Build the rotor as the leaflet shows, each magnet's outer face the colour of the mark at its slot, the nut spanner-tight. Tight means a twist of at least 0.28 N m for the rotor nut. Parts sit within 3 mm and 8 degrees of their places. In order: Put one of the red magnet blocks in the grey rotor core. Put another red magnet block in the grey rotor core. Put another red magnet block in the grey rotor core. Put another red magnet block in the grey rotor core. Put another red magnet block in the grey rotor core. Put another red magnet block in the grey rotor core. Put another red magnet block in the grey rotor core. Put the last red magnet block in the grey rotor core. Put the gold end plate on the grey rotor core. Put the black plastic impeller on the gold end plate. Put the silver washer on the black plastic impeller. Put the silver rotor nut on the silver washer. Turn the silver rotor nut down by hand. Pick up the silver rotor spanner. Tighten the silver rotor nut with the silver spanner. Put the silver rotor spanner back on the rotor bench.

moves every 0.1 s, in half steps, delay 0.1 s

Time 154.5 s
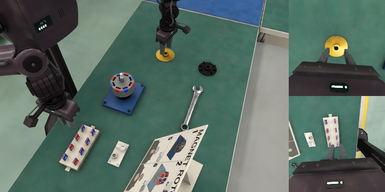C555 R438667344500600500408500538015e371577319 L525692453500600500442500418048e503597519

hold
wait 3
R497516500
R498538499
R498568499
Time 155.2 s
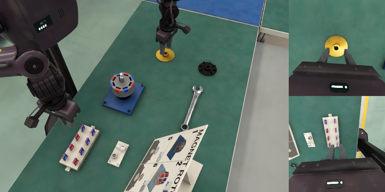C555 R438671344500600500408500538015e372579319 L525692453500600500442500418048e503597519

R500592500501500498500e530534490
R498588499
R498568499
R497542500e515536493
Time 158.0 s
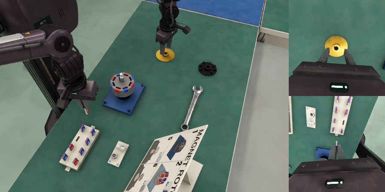C555 R453667366500600500400500502004e396574325 L525693453500600500442500418048e503597519

R568480604501452498500
R566486600501454498500
R553494580501462498500e571490562
R535502557501472498500e549494548
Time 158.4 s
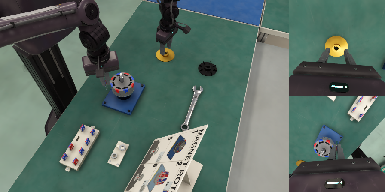C555 R468664387500600500405500468004e416571339 L525693453500600500442500418048e503597519

R518508530501484498500
R505510511
hold
hold
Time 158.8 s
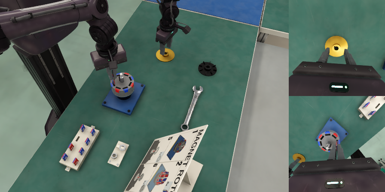C555 R471666391500600500408500462004e420571342 L525692453500600500442500418048e503597519

hold
hold
hold
hold
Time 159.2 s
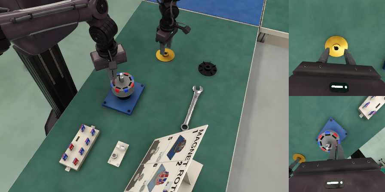C555 R471666391500600500408500462004e420571342 L525693453500600500442500418048e503597519

hold
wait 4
R496508499
R496514499
R496514499
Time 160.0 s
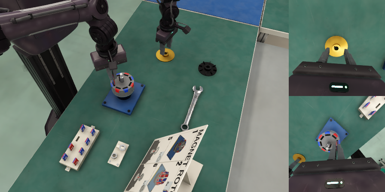C555 R471667391500600500408500462004e420572342 L525692453500600500442500418048e503597519

R496512499
hold
hold
hold
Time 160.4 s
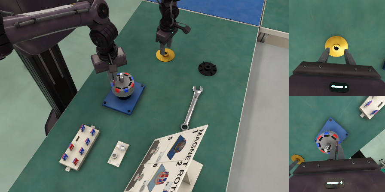C555 R471669391500600500408500462004e421573342 L525693453500600500442500418048e503597519

R497508498
R497518498
R497524498
R496524499
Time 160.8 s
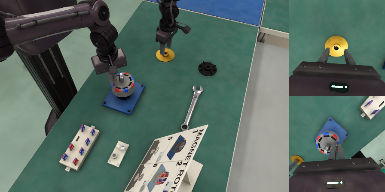C555 R471672391500600501408501462004e422575341 L525692453500600500442500418048e503597519

R496518499
R497510498
R497504498
hold
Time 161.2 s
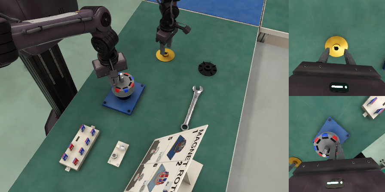C555 R471676391500600501408501462004e422576341 L525692453500600500442500418048e503597519

hold
R497500500499498502511
hold
hold
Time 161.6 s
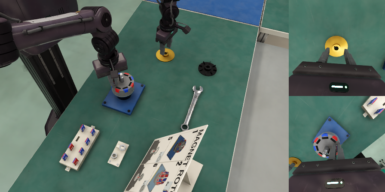C555 R471676391500600500408500461004e423576342 L525692453500600500442500418048e503597519

hold
hold
hold
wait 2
R495486494501502498500
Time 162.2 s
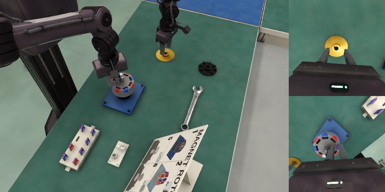C555 R471676391500600500408500461015e423576342 L525692453500600500442500418048e503597519

R490474483501506498500
R475474452500516500500
R463482421500526500500e441490455
R455494398500532500500e426496446
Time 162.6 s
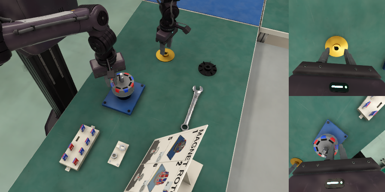C555 R467671384500600500405500469015e414574335 L525693453500600500442500418048e503597519

R451504390500534500500
R449512389500534500500
R451516390500534500500
R451520393499536502500e424518465
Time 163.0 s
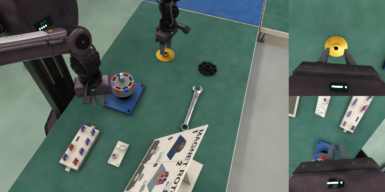C555 R457673360501600501400501495015e394577323 L525692453500600500442500418048e503597519

R451524393499536502500e428518473
R451528393500534500500e430524477
R450534395500534500500
R454542403497532500500
